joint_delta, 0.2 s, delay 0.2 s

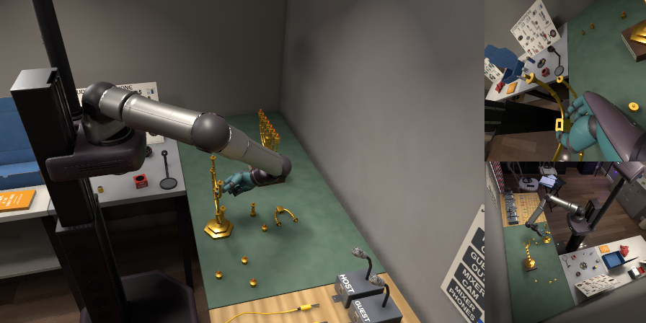R joints 41 91 47 72 -34 89 -39, 375 -43 185, -92 -17 -36, 3 87 -49, 12, tips 14 27 124, 15 65 125, 7 45 63, -10 42 56, -22 42 51. Torso joints 884. Base. Camera 205 -1037 1024, 20 79 -58, 97 -24 0

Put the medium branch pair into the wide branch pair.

R487511491483496503502488t505537483i508463481m500500500r499500501l500500500
